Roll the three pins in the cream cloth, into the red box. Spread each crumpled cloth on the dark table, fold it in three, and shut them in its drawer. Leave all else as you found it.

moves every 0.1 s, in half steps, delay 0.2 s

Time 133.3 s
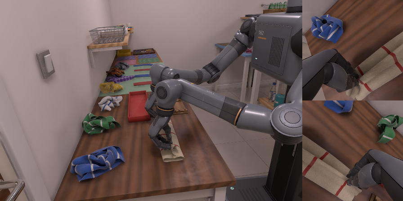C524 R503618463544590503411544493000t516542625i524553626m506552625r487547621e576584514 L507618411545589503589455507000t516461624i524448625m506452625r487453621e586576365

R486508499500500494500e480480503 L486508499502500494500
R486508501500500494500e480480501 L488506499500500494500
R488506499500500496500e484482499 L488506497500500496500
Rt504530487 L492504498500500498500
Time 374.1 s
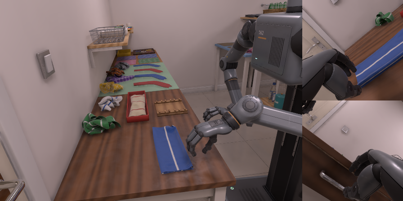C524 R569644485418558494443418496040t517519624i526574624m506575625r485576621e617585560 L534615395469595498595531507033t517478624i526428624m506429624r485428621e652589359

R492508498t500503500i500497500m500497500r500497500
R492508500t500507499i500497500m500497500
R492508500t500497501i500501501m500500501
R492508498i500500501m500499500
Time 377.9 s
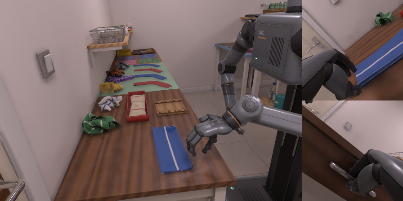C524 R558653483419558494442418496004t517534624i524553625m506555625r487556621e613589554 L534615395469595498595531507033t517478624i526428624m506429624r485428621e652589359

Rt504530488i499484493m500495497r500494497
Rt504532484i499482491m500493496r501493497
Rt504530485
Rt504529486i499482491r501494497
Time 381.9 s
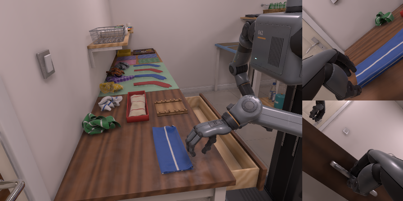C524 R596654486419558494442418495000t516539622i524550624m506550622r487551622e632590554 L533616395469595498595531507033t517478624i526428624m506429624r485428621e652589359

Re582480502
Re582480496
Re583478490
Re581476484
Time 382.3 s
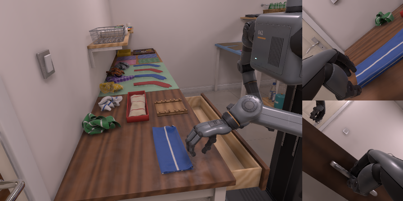C524 R599654486419558494442418496000t516539622i524550624m506550622r487551622e646588555 L533616395469595498595531507033t517478624i526428624m506429624r485428621e652589359

Re579476478
Re577476471
R514490497e574474465
R522490499e561476469
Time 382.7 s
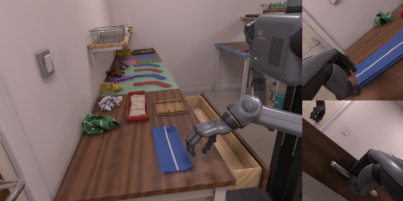C524 R599654486419558494442418496000t516539622i524550624m506550622r487551622e662584551 L533616395469595498595531507033t517478624i526428624m506429624r485428621e652589359

R526490499e547478476
Re543480476
R522492499e541480474
Re539480472
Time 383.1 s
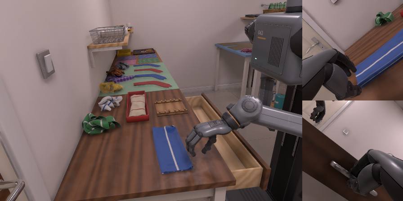C524 R601654486419558494442418496000t516539622i524550624m506550622r487551622e673580545 L533616395469595498595531507033t517478624i526428624m506429624r485428621e652589359

R524492499502500500500e537478474
R526492499
R524492499
hold
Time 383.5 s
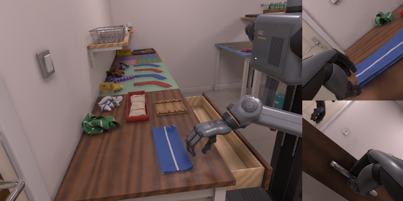C524 R602654486419558494442418496000t516539622i524550624m506550622r487551622e680577539 L533616395469595498595531507033t517478624i526428624m506429624r485428621e652589359

hold
R516490499500500496500
R518490499500498492500t504527487i499483492
R518490499500498490500e505482522
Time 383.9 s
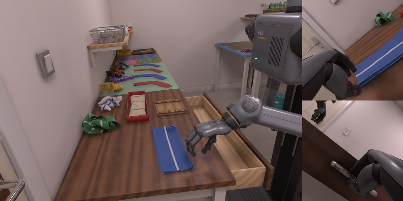C524 R603654486419558494442418495000t516539622i524550624m506550622r487551622e681577538 L533616395469595498595531507033t517478624i526428624m506429624r485428621e652589359

R518490499500498490500t504526488i499484493r500494497e501482526
R518488501500496490500m500497498e501480526
R520488501501496488500e503478526
R518488501501496486500t504526488e501478528
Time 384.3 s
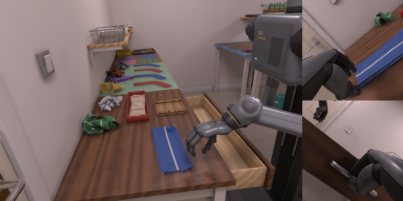C524 R604654487423563493437422494000t516539622i524551624m506550622r487551622e681575542 L533616395469595498595531507033t517478624i526428624m506429624r485428621e652589359

R518488501501496486500e501476528
R520488501501496486500e499476526
R520488503501496486500e499474528
R520486503501496484500e499474528
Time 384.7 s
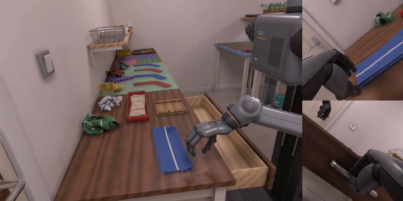C524 R605654487429569491431428492000t517538623i524551624m506550622r487550621e680572547 L533616395469595498595531507033t517478624i526428624m506429624r485428621e652589359

R518486503501494484500e499474528
R518486503499494484500e497472528
R520486503499494484500e495472528
R520486503501494484500e495472528
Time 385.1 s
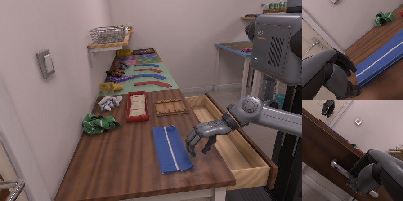C524 R607654487437577489424436489000t517538623i524551625m506550622r487549621e679569552 L533616395469595498595531507033t517478624i526428624m506429624r485428621e652589359

R518484503501494484500e495472528
R518484503501496482500e499472522
R518484503501496482500
R520484505501494482500
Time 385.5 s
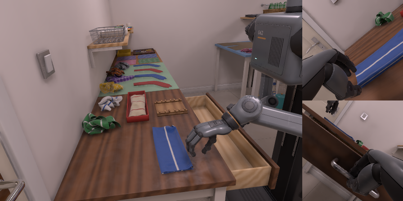C524 R609655487448585486417447486000t517538623i524552625m506550622r487549620e677566557 L533616395469595498595531507033t517478624i526428624m506429624r485428621e652589359

R518484505501494484500
R518484505501494484500
R518484505501494484500e497472520
R518484505501494482500e491474522
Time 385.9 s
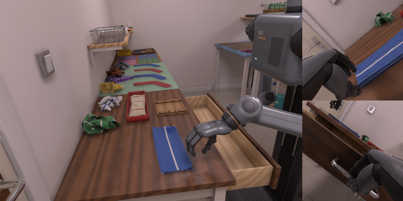C524 R611655487460591485411458483000t517538623i524553625m506551622r487549620e677562560 L533616395469595498595531507033t517478624i526428624m506429624r485428621e652589359

R516484505501494484500e491474522
R516484505501494484500t503525489e493474520
R516486505501494482500e493476518
R516486503501494482500e493476518
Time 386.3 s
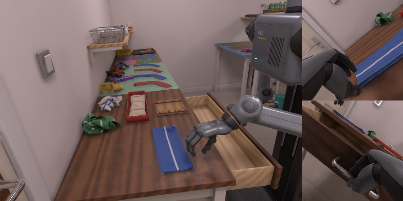C524 R613654488472595484407469479000t517539623i524556626m506552624r487550621e675559563 L533616395469595498595531507033t517478624i526428624m506429624r485428621e652589359

R516486503501494482500e493478516
R518486503501494482500e493478516
R518486503501494482500e493478516
R518488503501496482500e491480516
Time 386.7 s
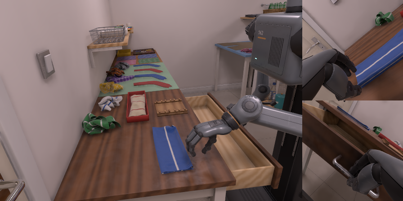C524 R614654488482597484405479475000t518541622i525561627m506554625r487552622e673557565 L533616395469595498595531507033t517478624i526428624m506429624r485428621e652589359

R518488503499496482500e489482514
R518488503499494480500e493480512
R516490501501494480500e496484510
R518490501501496482500e496484510
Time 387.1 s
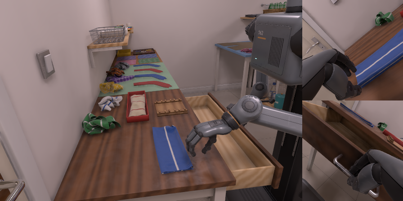C524 R615654488491598484405486473001t518543622i525565628m506557627r487555623e671556568 L533616395469595498595531507033t517478624i526428624m506429624r485428621e652589359

R518490501499496482500e493484512
R518490501499496484500
hold
hold
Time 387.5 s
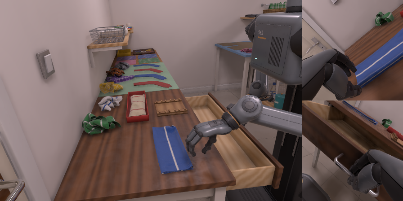C524 R616654489498599484405493471002t518545621i525567628m506558628r487556624e670555568 L533616395469595498595531507033t517478624i526428624m506429624r485428621e652589359

hold
R516492501500498494500
R516492501500498500500e489490512
R516492501500498506500e481492515
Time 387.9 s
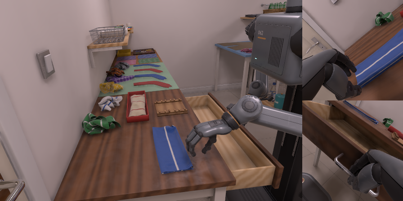C524 R616654489498599484405493471002t518545621i525568628m506558628r487556624e671555568 L533616395469595498595531507033t517478624i526428624m506429624r485428621e652589359

R514490501498496510500
R514488499497496514500
R514488499499498516500
R514488499499498518500 L504498500
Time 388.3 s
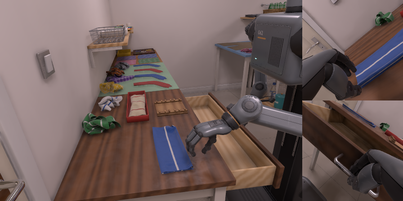C524 R616654489490598483406485470001t518544621i525566628m506557627r487554623e668555570 L533616395469595498595531507033t517478624i526428624m506429624r485428621e652589359

R514486499497498522500
R514486501497498522500
R512486501499500522500
R512486501499500522500
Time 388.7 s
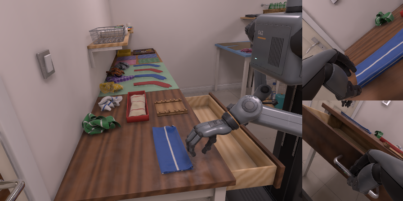C524 R617654489476595481409472470001t518543622i525564628m506556626r487552622e666557570 L533616395469595498595531507033t517478624i526428624m506429624r485428621e652589359

R512486501499498520500
R512484501499498514500
R512484501500500508500
hold
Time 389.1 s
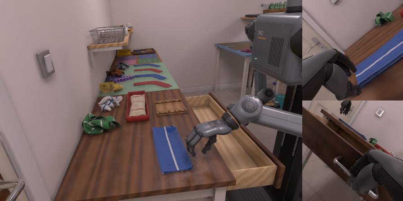C524 R616654489464591481413460470000t518542622i525562628m506555625r487551622e665560569 L533616395469595498595531507033t517478624i526428624m506429624r485428621e652589359

hold
Rt501516493i498479493m500494497r500496498
Rt500506498i499493498m500498499r500499499
Rt500499500i500501500m500501500r500501500
Ri500501500m500501500r500501500
